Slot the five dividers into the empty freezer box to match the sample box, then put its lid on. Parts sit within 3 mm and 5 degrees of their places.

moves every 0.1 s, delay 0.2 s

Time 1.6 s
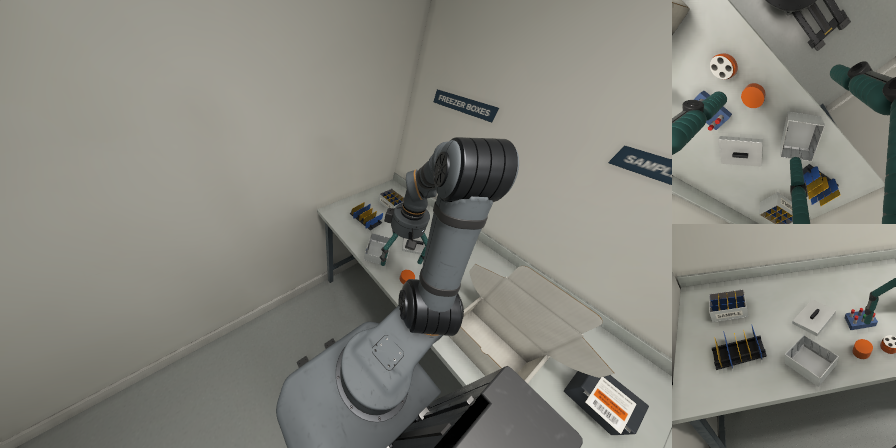C545 R556655368500600500416500446128e552544323

hold
B504500499
B513500497
B526499495
B539499492
B549500490
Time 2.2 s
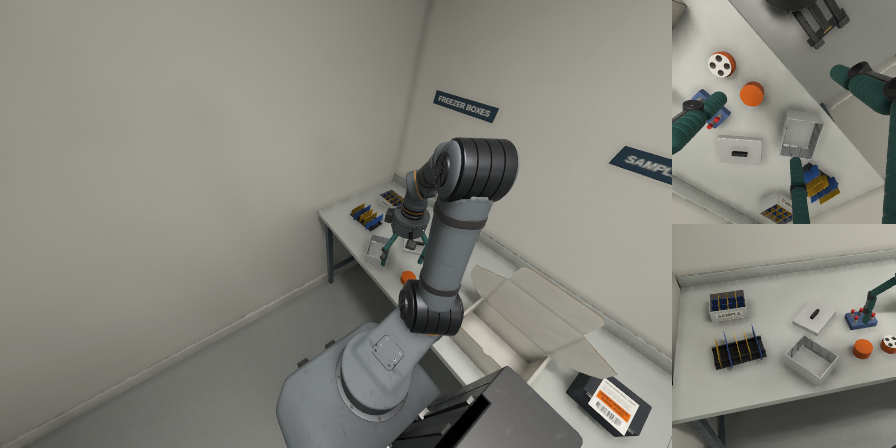C545 R556655368500600501416500446128e551544324

B557500488
B560500488
B562501487
B560502487
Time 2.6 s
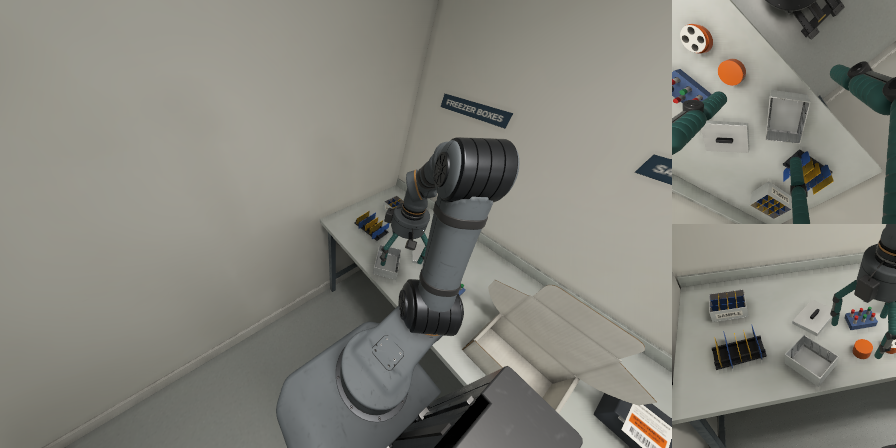C545 R556655368500600500416500446128e552544323

B555502488
B548502490
B538502492
B527501495
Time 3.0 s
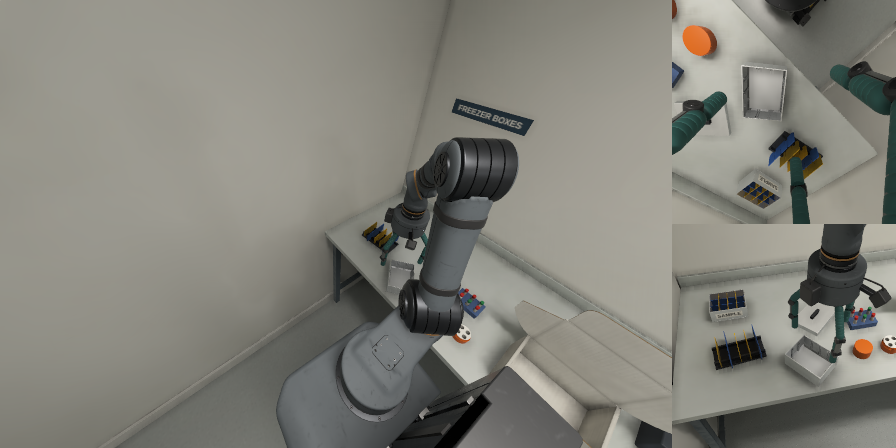C545 R556656367500600500416500446128e552544322

B512501497
hold
hold
hold
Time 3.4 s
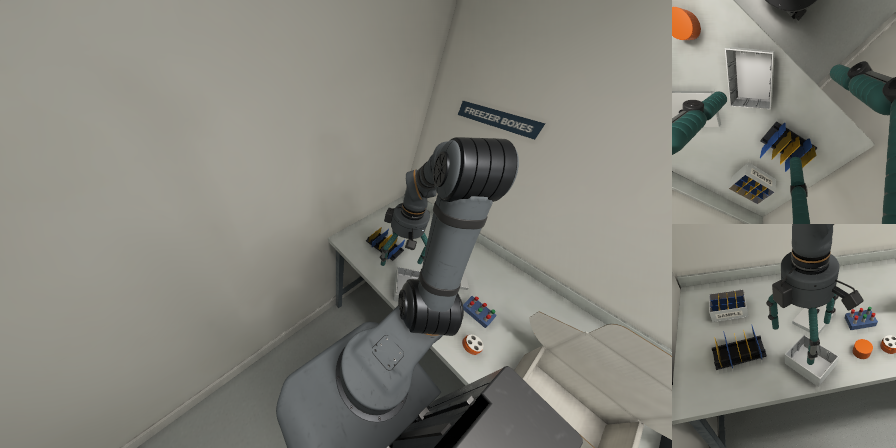C545 R556656367500600500416500446128e552544322

hold
hold
hold
hold
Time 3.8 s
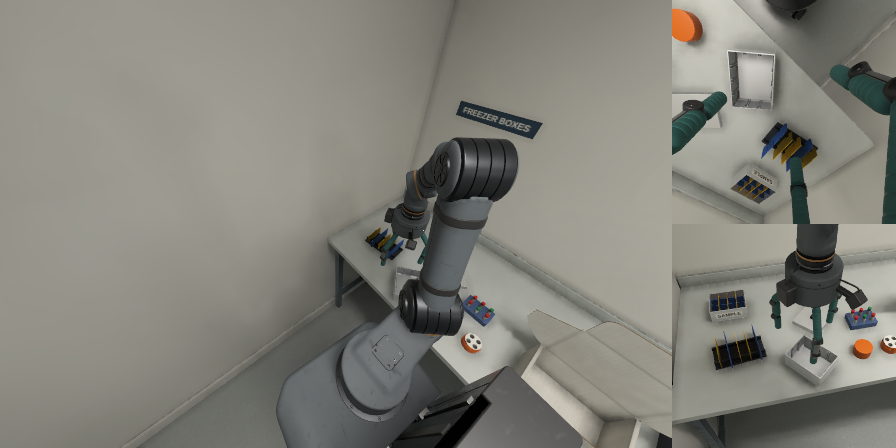C545 R556656367500600500416500446128e552544322

hold
hold
hold
R504503511500495500460
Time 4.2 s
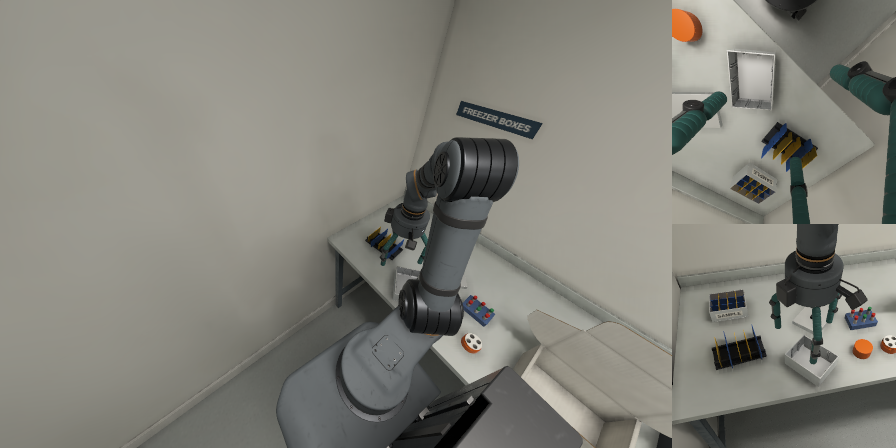C545 R556655368500600500416500446128e552544322

R508507525500489500460
R511514537500483500460
R513520545500480500460
R514525546500479500460
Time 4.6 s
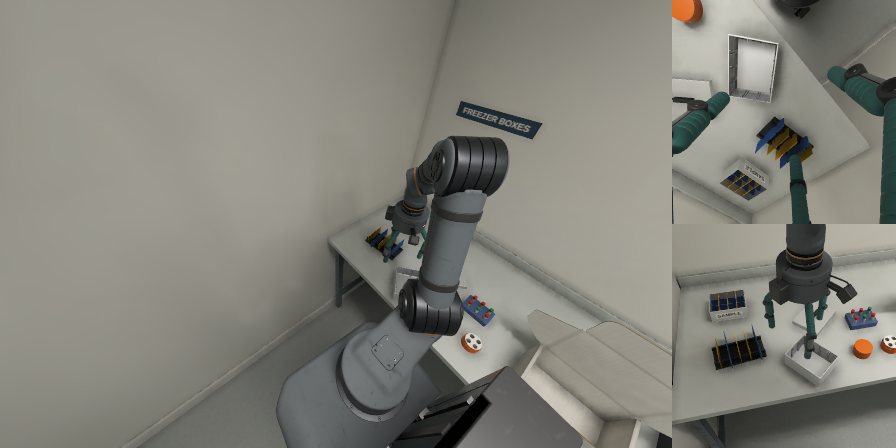C545 R559659377500600500425499434115e553548332

R514529545501479499460
R514533543502480499460
R513535541502482500460
R512535536501484500460
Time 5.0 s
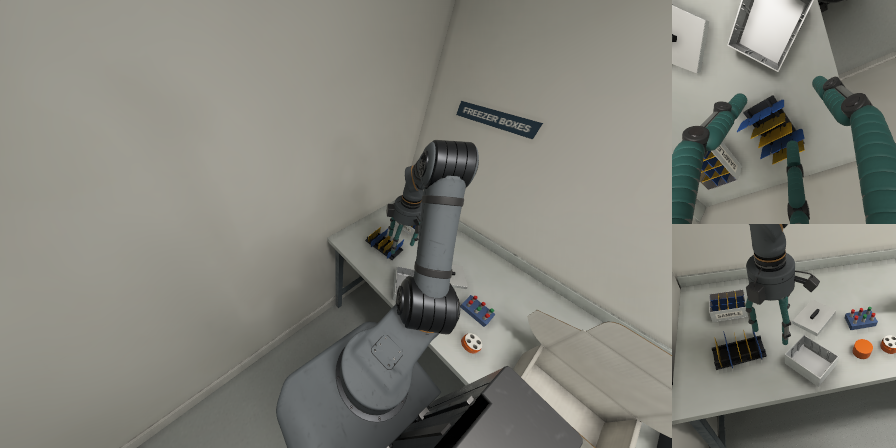C545 R565671397500600499449499414079e557561353

R510532531502486499460
R507524523502490499463
R504515514502494499500
R502507507501497499500
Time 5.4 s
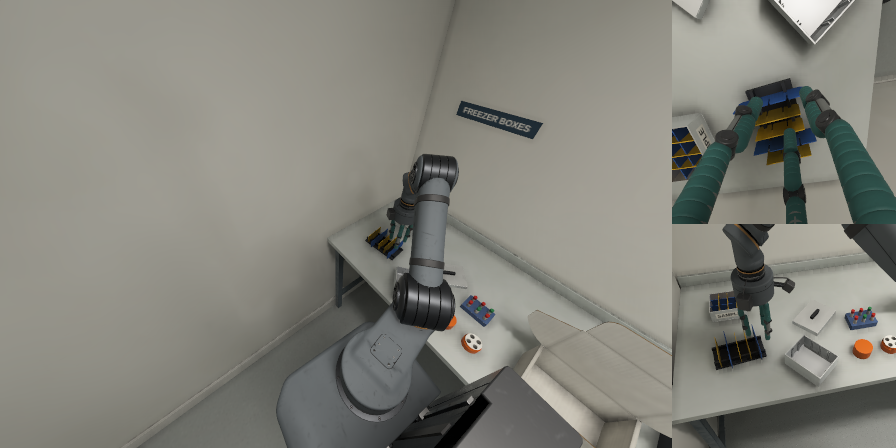C545 R569685410499600499468499405043e559575365

R501501502501499500500
hold
hold
R500510500
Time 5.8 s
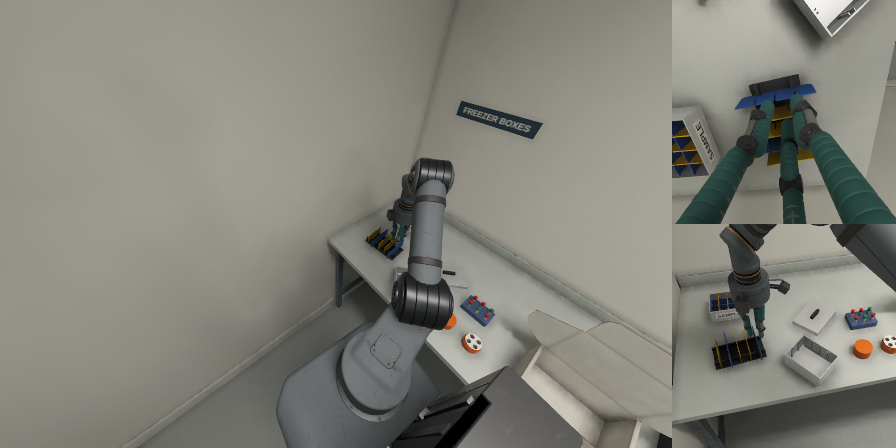C545 R570687412500600500471500404024e559577367

R500520500
R500525500
R500525500
R500521500
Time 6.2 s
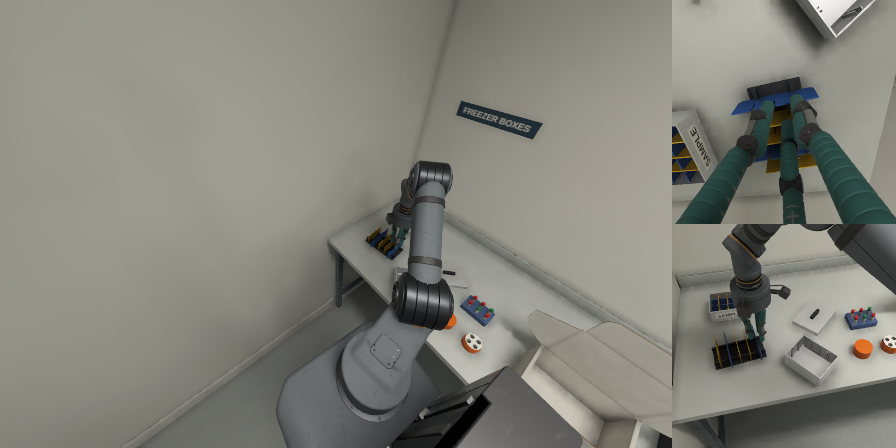C545 R570694412500600500471500404024e560581369

R500515501501499499475
R500508500
R500503499500500500500
hold
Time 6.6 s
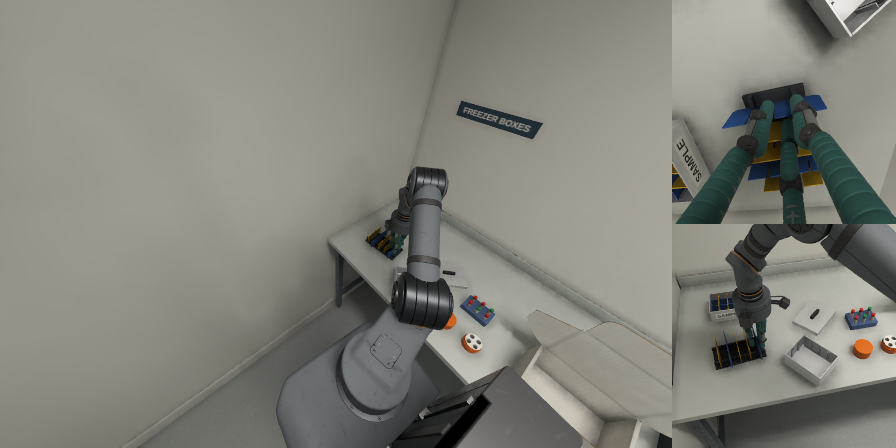C545 R570701412501600500472500404019e560585371

hold
hold
hold
R500500500
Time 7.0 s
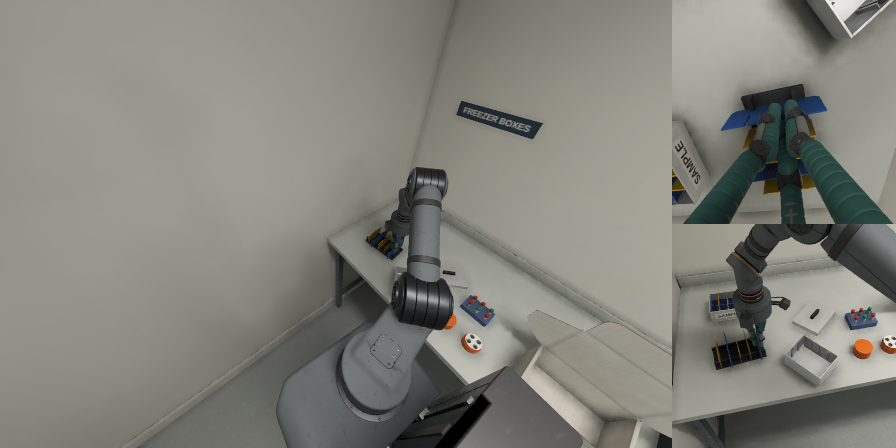C545 R570701412500600500471500404006e560585371

hold
hold
R500485500
R500468498
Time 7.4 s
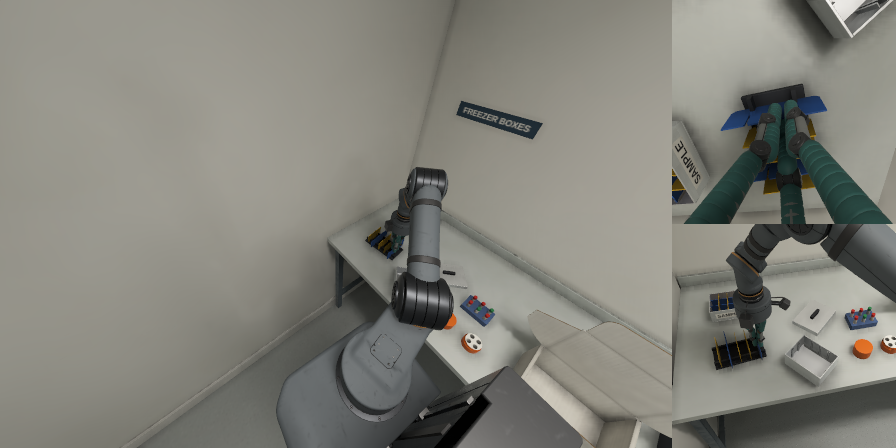C545 R570701412500600500471500404006e560585371

R502460487500496500500
R505461473499491500500
R508476457499486500500e509470466
R510493444499482501500
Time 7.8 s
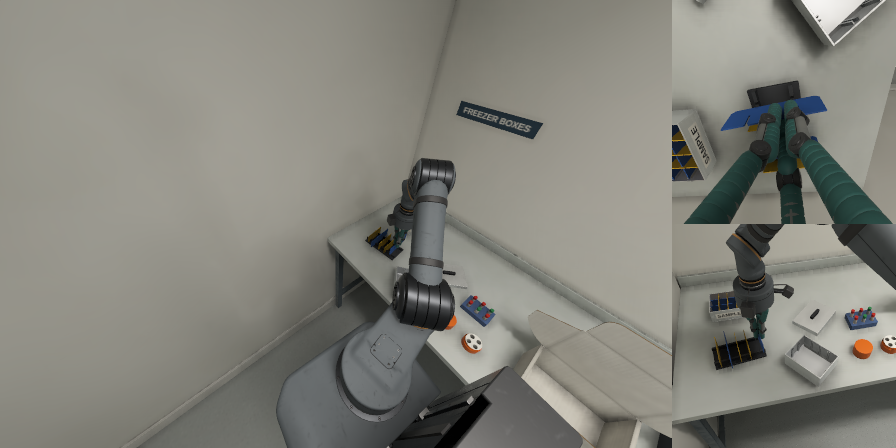C545 R571685406501600501478501403006e560572363

R511501438499480501500
R511501437499480501500
R510501440499481500500
R510502447499483500500
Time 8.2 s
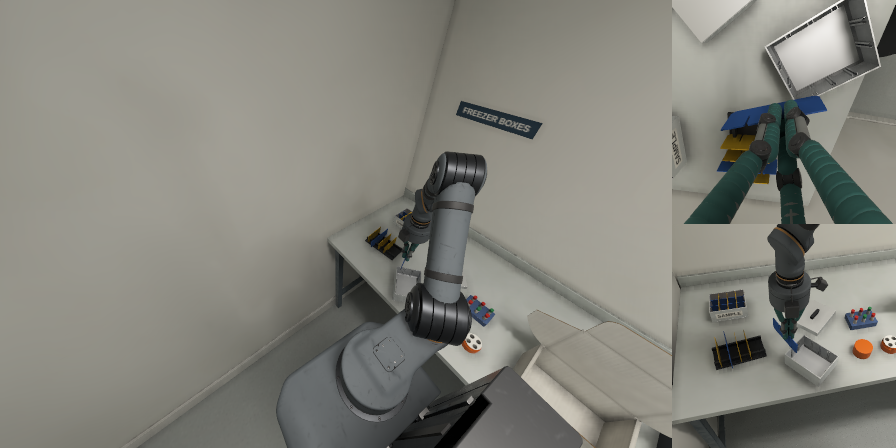C545 R575684380500600501507501400006e566562346

R507507462498488500500
R503511479498493500500e505501502
R501508492e502501507
hold
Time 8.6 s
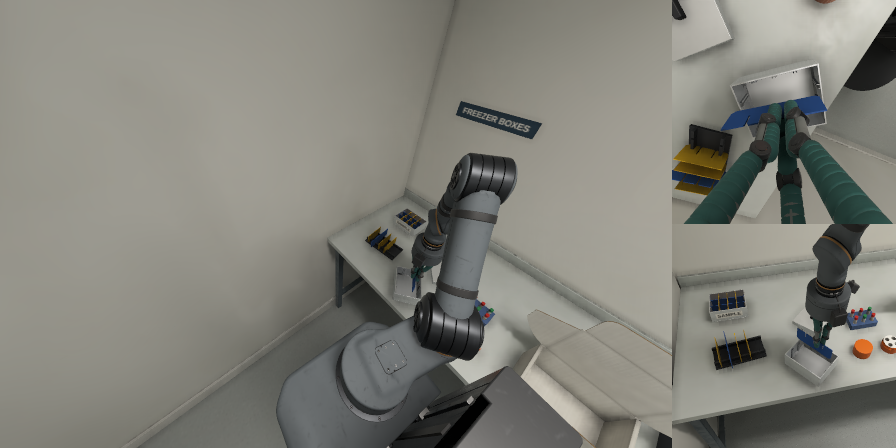C545 R578686364500600501526501403006e570559340

R500500500500500500500
hold
hold
R501505501
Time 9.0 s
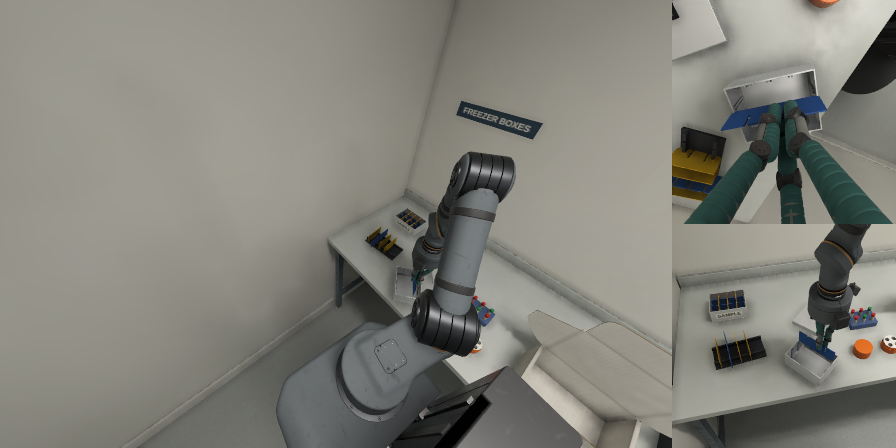C545 R578687363500600500526500403005e570559341

R501510501
R501512501
R501514501
R500519501
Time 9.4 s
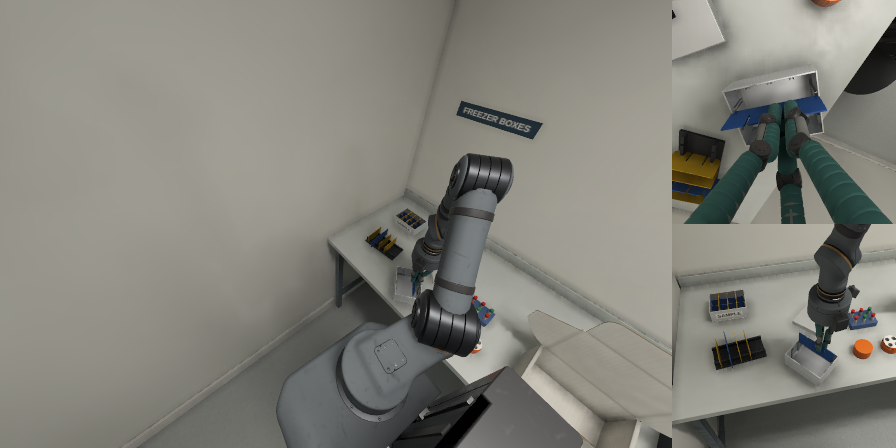C545 R579691363500600500526500403005e571562343

R500524500
R500522500
R500516500
R500508500
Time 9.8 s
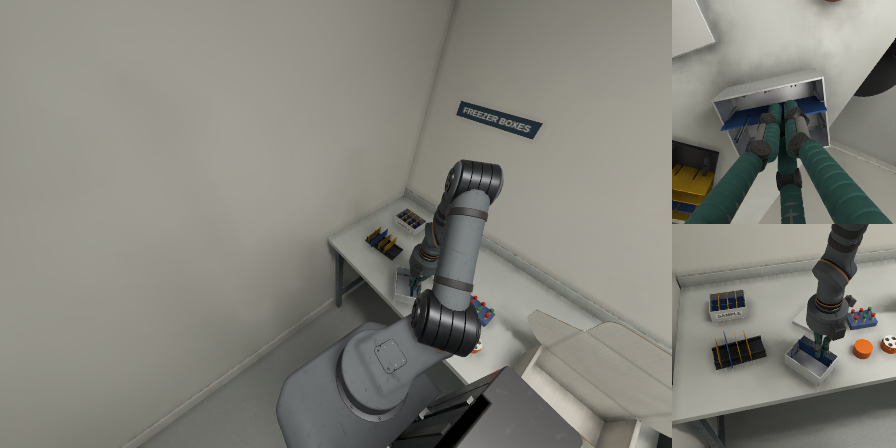C545 R579700363500600500526500403005e573569349

hold
hold
R500501500500500501513
hold
